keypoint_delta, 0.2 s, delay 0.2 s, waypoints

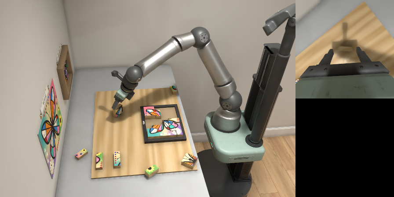R -140 967 1157, -38 90 21, 46 -1 89, 75. Base. Camera 1066, 0 63 78, 100 -1 0

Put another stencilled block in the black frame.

R517546481447461549468463537 B500500500
